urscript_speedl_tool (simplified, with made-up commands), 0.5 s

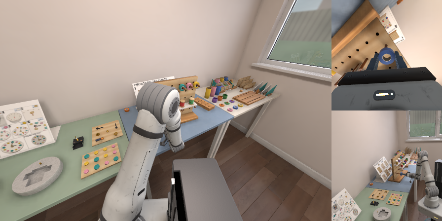R -29 490 593, -39 -3 92, -79 -51 -35, 44. Base. Head -93 35. Camera 616, 0 57 82, 100 0 0

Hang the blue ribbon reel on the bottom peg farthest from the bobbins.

speedl(in_tool([-0.002, -0.007, 0.037, -0.01, -0.01, -0.01]), a=5)
rq_move(176)
set_base([0.000, 0.000, 0.000])
set_head([0.00, 0.00])
